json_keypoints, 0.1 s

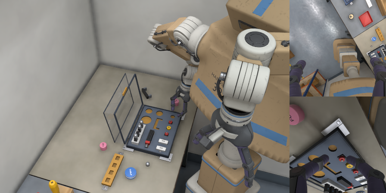R -57 -384 67, 32 -5 -95, 15 99 0, 34, tips 0 -26 146, 0 25 147. L 377 143 666, 2 0 -100, 0 -100 0, 126, tips 0 75 146, 0 -74 147. Base. Camera 766 337 1275, -46 -53 -71, -75 66 -1
{"right": {"points": [-94.7, -378.1, 180.8, -60.8, -410.6, 67.0, -52.4, -356.8, 67.2], "thumb": [0.0, -26.0, 146.3], "index": [0.0, 25.0, 146.5]}, "left": {"points": [375.3, 143.6, 785.8, 377.3, 70.1, 666.1, 377.4, 216.2, 665.5], "thumb": [0.0, 74.5, 146.0], "index": [0.0, -74.1, 146.5]}, "base": [0.0, 0.0, 0.000]}

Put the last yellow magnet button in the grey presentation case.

{"right": {"points": [-124.6, -381.5, 181.4, -104.2, -423.0, 67.3, -78.9, -374.1, 67.3], "thumb": [0.0, -26.4, 145.5], "index": [0.0, 25.3, 146.6]}, "left": {"points": [375.2, 143.5, 785.8, 377.3, 69.9, 666.2, 377.4, 216.0, 665.5]}}
